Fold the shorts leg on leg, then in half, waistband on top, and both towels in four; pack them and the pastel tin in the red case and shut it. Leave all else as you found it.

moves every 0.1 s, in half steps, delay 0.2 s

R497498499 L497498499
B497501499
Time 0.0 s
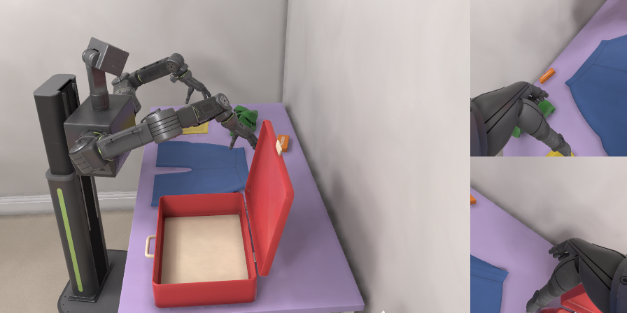C531 R512725643500600500599500488081t513490603i518589604m503590605r489590602l476588586e448670581 L464725749500600500401500512080t513510603i518411604m503410605r489410602l476412586e378715776

B490504496
B480508493
B469511489
B460515486
B452518483
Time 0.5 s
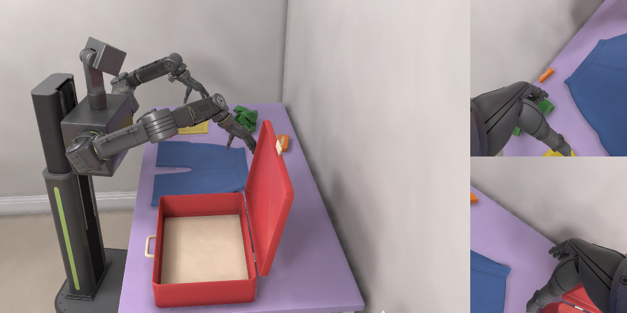C531 R505725644499600500599501486081t513490603i518589604m503590605r489590602l476588586e440670584 L459726751500600500401500514080t513510603i518411604m503410605r489410602l476412586e372716779

B446521481
R499500498 B442522480
B439524479
B437524478
B437525477
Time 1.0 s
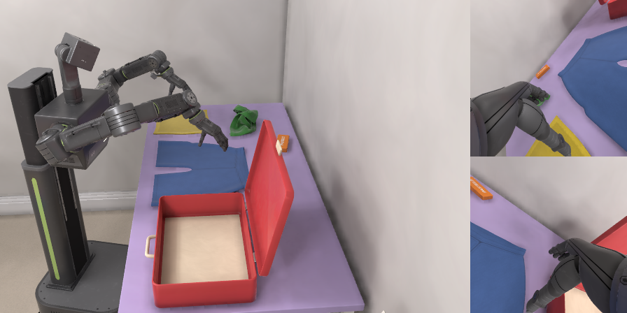C531 R477724650500600500598500479081t513490603i518589604m503590605r489590602l476588586e408670594 L438725760500600500402500521080t513510603i518411604m503410605r489410602l476412586e354715794

B439524478
B443522480
B448519482
B455517484
B463514486
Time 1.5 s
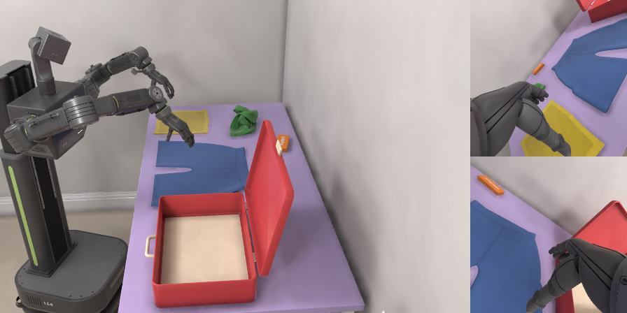C531 R447724658500600500596500472081t513490603i518589604m503590605r489590602l476588586e374670608 L416725771500600500404500529080t513510603i518411604m503410605r489410602l476412586e337715811

B472511490
B482507494
B492503497
hold
hold
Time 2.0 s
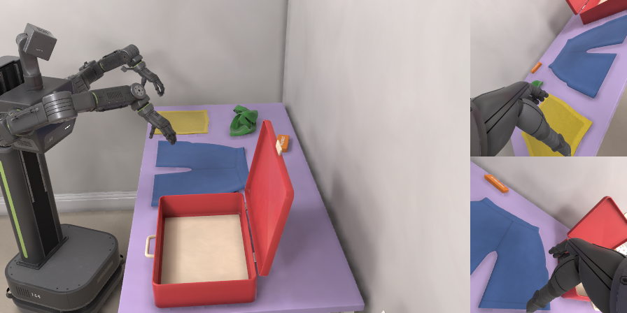C531 R434724662500600500595500468081t513490603i518589604m503590605r489590602l476588586e359670614 L407725776500600500405500532080t513510603i518411604m503410605r489410602l476412586e329715819

hold
hold
hold
hold
hold
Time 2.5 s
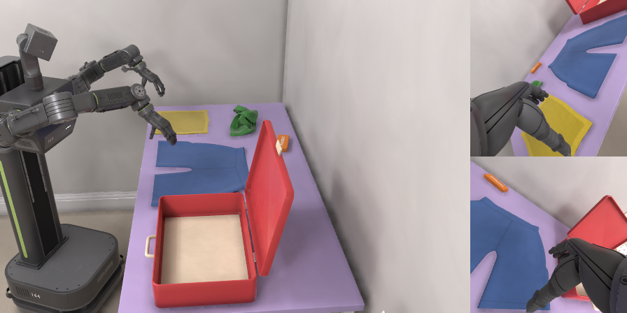C531 R434724662500600500595500468081t513490603i518589604m503590605r489590602l476588586e360670614 L408725776500600500405500532080t513510603i518411604m503410605r489410602l476412586e329715819

hold
B502497505
B507492514
B513486525
B518480536
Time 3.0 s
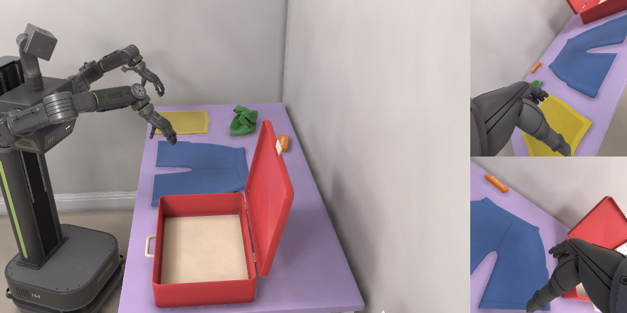C531 R436724663500600500595500470081t513490603i518589604m503590605r489590602l476588586e362670614 L407725777500600500405500530080t513510603i518411604m503410605r489410602l476412586e328715817

B523474546
B527470555
B531466563
B535463569
B538460574
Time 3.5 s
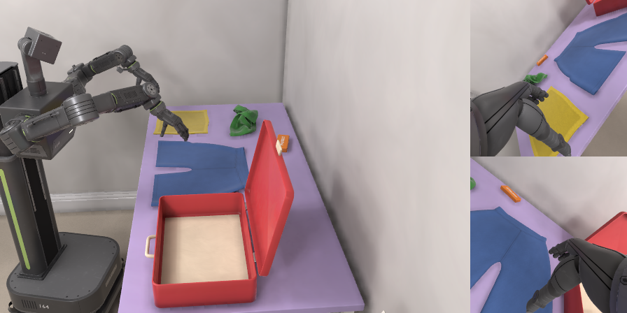C531 R448724671500600500599500487081t513490603i518589604m503590605r489590602l476588586e384670609 L400725777500600500401500513080t513510603i518411604m503410605r489410602l476412586e315715804

B540458578
B541457580
B541457580
B540458579
B539459577
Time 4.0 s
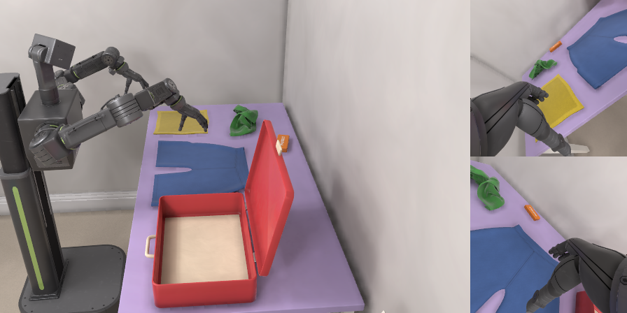C531 R465724688500600500599500516081t513490603i518589604m503590605r489590602l476588586e421670611 L388725776500600500401500484080t513510603i518411604m503410605r489410602l476412586e299715778

R497498499 B537462572
B534465566
B530468559
B525472551
B520477542
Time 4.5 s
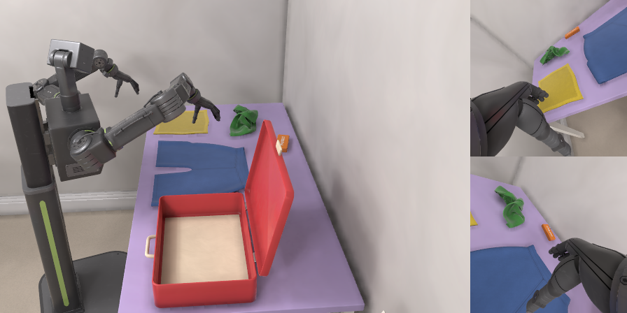C531 R475725708500600500591500541081t513490603i518589604m503590605r489590602l476588586e452670622 L378725773500600500409500459080t513510603i518411604m503410605r489410602l476412586e291715751

B515483531
B510488520
B504495510
hold
hold
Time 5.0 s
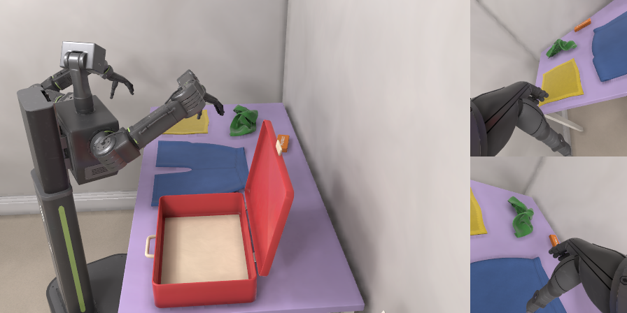C531 R478725716500600500586500551081t513490603i518589604m503590605r489590602l476588586e464670628 L374725771500600500414500450080t513510603i518411604m503410605r489410602l476412586e290715740

hold
hold
hold
hold
hold
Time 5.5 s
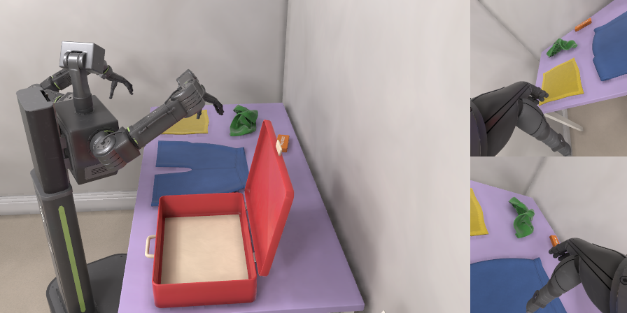C531 R477725716500600500586500550081t513490603i518589604m503590605r489590602l476588586e463670628 L374725771500600500414500450080t513510603i518411604m503410605r489410602l476412586e290715740

hold
R497500499501500502500
R490504502504500509500
R478510511508502520500e501506504
R462516519515502533500e504510505
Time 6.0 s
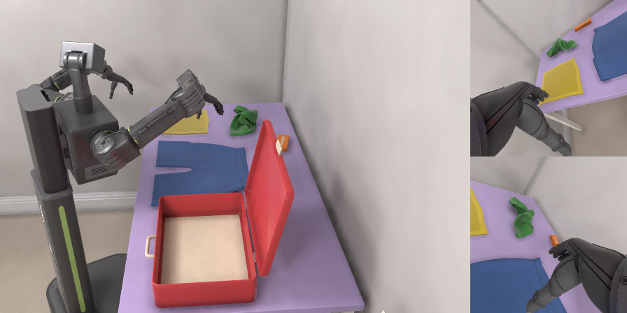C531 R477725716499600500586501551081t513490603i518589604m503590605r489590602l476588586e464670628 L374725771500600500414500450080t513510603i518411604m503410605r489410602l476412586e290715740

R447520530521504548500e504512505
R432518540529508562500e507518506
R420508553535514578500e509524507
R414492564542520591500e510530509
R416472576549530603500e512534508
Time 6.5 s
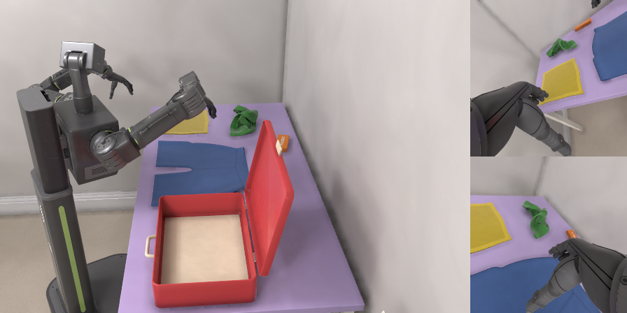C531 R465728724466593515584523549081t513490603i518589604m503590605r489590602l476588586e465673629 L374725771500600500414500450080t513510603i518411604m503410605r489410602l476412586e290715740

R428448584556540613500e514538507
R452422592560552625500e514540507
R492402594563564632500e514544507
R542390589562578639500e514548507
R596396578559592644500e514552507
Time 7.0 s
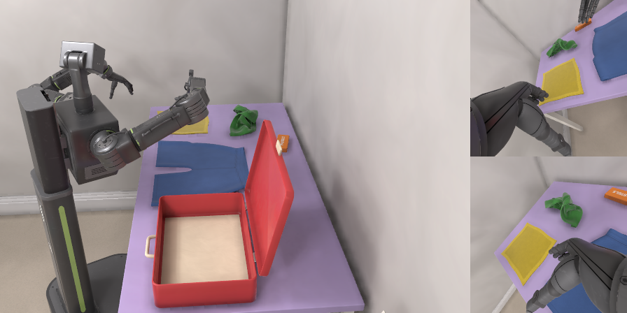C531 R450716743424532557561565545081t513490603i518589604m503590605r489590602l476588586e467680631 L374725771500600500414500450080t513510603i518411604m503410605r489410602l476412586e290715740

R649416557554604648500e513552510
R693450531545614652500
R718494502537620658500
R720538475528620663500e505554513
R700582451524620669500e500548517
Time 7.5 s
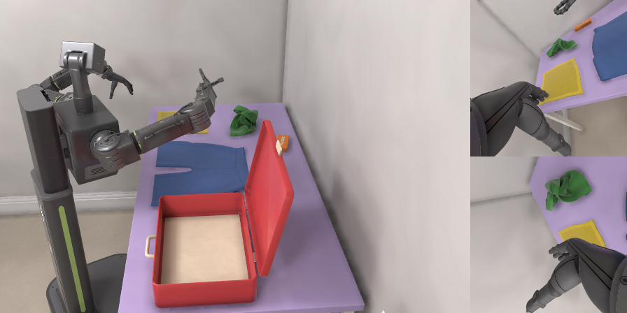C531 R480698756494453588510587548081t513490603i518589604m503590605r489590602l476588586e469689633 L374725771500600500414500450080t513510603i518411604m503410605r489410602l476412586e290715740

R667622432519616673500
R622650417516612672500
R578662409513608669500e495536515
R540654407516604666500e496530512
R513632413523602661500e496522512
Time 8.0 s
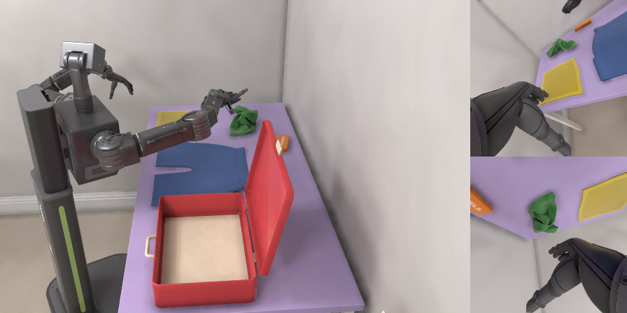C531 R516722742590501544464559572081t513490603i518589604m503590605r489590602l476588586e469698635 L374725771500600500414500450080t513510603i518411604m503410605r489410602l476412586e290715740

R495602422527598651500e498516507
R484570438531594638500e500512504
R478546451530584626500e502514499
R475528465526574610500e499512503
R474514474522562594500e500510500
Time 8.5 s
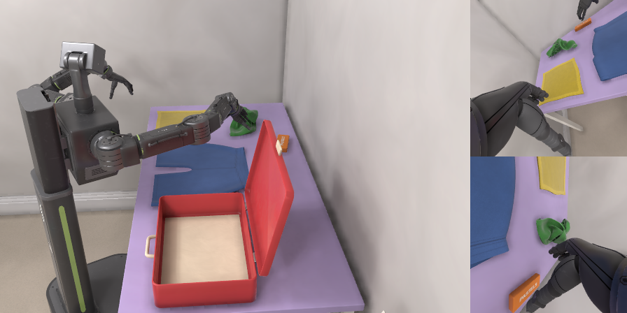C531 R516746726555584498487511598081t513490603i518589604m503590605r489590602l476588586e469702635 L374725771500600500414500450080t513510603i518411604m503410605r489410602l476412586e290716740

R478504483518550577500e498508505
R482498488514538557500
R486498493509526539500
hold
hold
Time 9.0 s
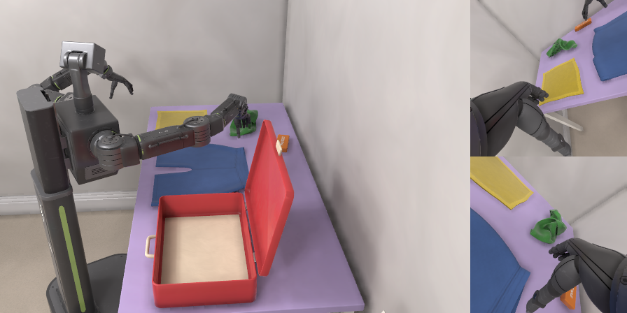C531 R510748723504600499519500598081t513490603i518589604m503590605r489590602l476588586e470703635 L374725771500600500414500450080t513510603i518411604m503410605r489410602l476412586e290715740

hold
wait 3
R499498496
R498496494
hold
hold
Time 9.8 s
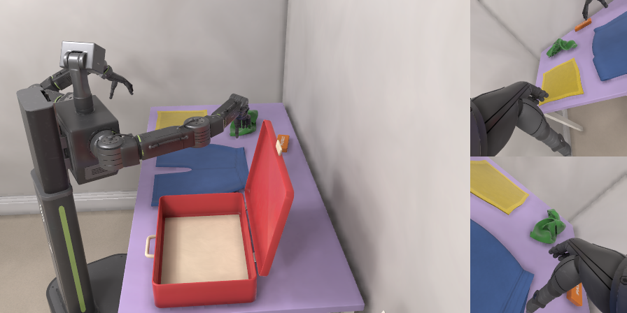C531 R510748723500600500521500598081t513490603i518589604m503590605r489590602l476588586e470704635 L374725771500600500414500450080t513510603i518411604m503410605r489410602l476412586e290715740

hold
R499498496
hold
L500502496500502500500
L504506494497504499500e503508503
L506512493495508498500e509514505
L510516492492510497500e509520505
L515522488490514496500e511524506
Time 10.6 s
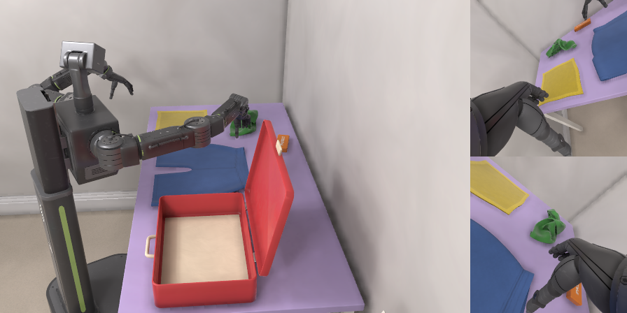C531 R510748722500600500521500598081t513490603i518589604m503590605r489590602l476588586e470703634 L374726771500600499413500451080t513510603i518411604m503410605r489410602l476412586e290716740

L520526486489518494500e516530509
L525530482487524494500e522538513
L532534477486528493500e527542515
L538536472484532491500e530544516
L545538467483536490500e535546518
